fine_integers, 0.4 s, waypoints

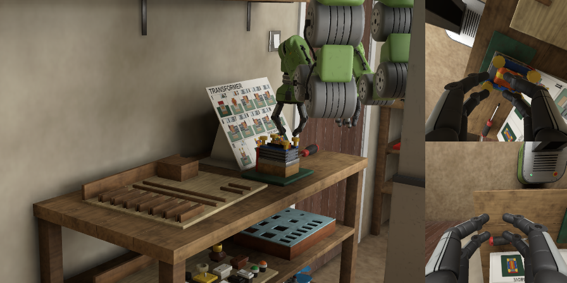R 332 -504 135, 0 0 -100, 0 100 0, 22, tips 18 -19 147, 18 19 147, -18 19 147, -18 -19 146. L 378 -164 153, 0 0 -100, 93 36 0, 23, tips 18 19 147, 18 -20 147, -18 -20 147, -18 20 147. Base. Camera -513 1476 536, 57 -79 -22, -81 -59 2
33208,-50444,13479,-37,-31401,8,2228,1831,-1910,14668,1842,1918,14650,-1842,1896,14691,-1842,-1876,14645,37827,-16352,15260,17745,25896,53,2325,1832,1950,14673,1842,-1976,14674,-1842,-1977,14656,-1842,1977,14668,0,0,0

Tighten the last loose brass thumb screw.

33218,-50444,13474,-38,-31402,14,2257,1831,-1988,14626,1842,1954,14658,-1842,1914,14660,-1842,-1892,14705,39614,-14804,15226,4394,31050,31,2371,1797,1982,14614,1842,-1985,14669,-1842,-2017,14663,-1842,2048,14668,3,-16,-1
